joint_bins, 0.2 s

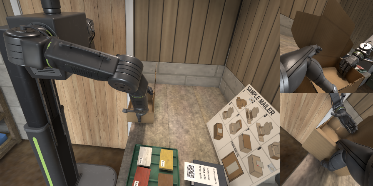R joints 81 2 -139 84 -12 1 93, 387 87 838, 0 5 -100, -2 100 5, 5, tips 13 32 103, 17 49 104, 4 50 103, -10 50 102, -22 51 92. L joints -17 34 5 81 129 -65 -42, 367 267 906, -3 -95 -31, -97 10 -22, 81, tips 13 31 89, 18 -110 90, 3 -111 91, -10 -111 88, -24 -100 75. Torso joints 846. Base. Camera 466 -686 1440, -9 87 -48, 99 11 2

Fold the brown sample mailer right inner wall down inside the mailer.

128 128 128 128 128 128 128 0 128 128 128 128 128 128 128 128 128 128 128 128 128 128 128 128 128 128 128 128 128 128 255 128 128 128 128 128 128 128 128 128 128 128 128 128 128 128 128 128 128 128
